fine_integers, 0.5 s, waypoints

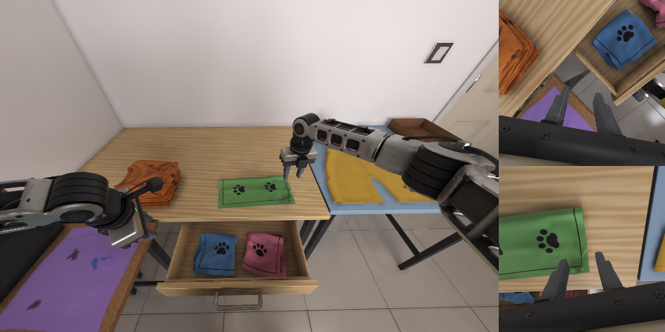R 565 -162 885, 2 2 -100, 18 -98 -2, 41. L 338 259 923, 27 0 -96, -82 -52 -23, 36. Base. Head 0 42. Camera 124 0 1329, 74 0 -67, 0 -100 0
56528,-16190,88528,-31093,-2750,-322,4094,33794,25878,92297,-26049,14614,-3487,3643,0,0,0,-13,7324

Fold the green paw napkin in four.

56643,-15825,87758,-31347,-1050,37,4094,33794,25884,92318,-26052,14613,-3490,3643,11,2,3,-28,7324
